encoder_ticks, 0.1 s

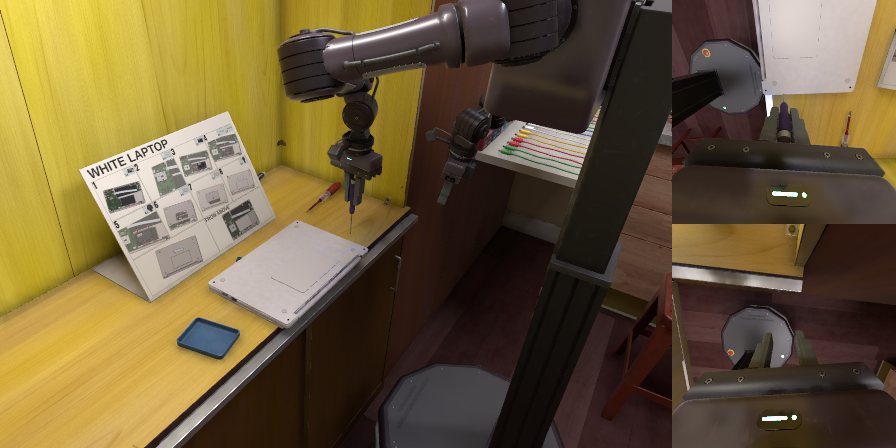R joints -31 38 -20 123 -34 -65 63, 254 -182 843, 17 3 -99, 16 -99 0, 32. L joints 73 27 -102 101 -72 -19 63, 389 77 909, 1 0 -100, 99 -15 1, 15. Torso joints 864. Base. Camera -104 1006 1501, 42 -73 -54, -85 -53 5
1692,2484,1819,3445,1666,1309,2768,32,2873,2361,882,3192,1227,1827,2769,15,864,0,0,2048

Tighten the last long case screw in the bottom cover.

1692,2482,1822,3445,1661,1308,2769,32,2869,2371,857,3251,1236,1807,3011,0,863,0,0,2048
